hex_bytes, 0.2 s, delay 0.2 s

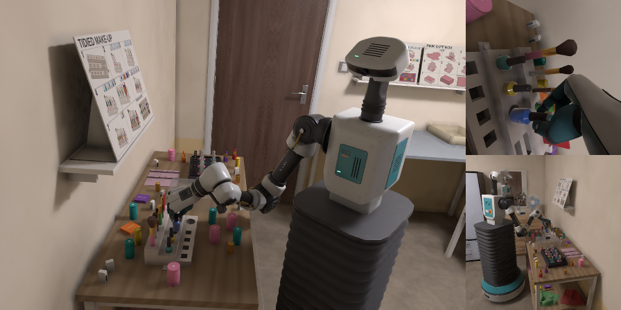R -145 642 951, -25 86 45, -86 1 -51, 3, tips 15 33 124, 17 57 126, 7 45 63, -10 43 56, -22 42 51. Base. Camera 751, 3 39 92, 100 -8 0

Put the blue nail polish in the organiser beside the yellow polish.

800800800800800800FFF800800800800800800800800800800800800800800800800800800
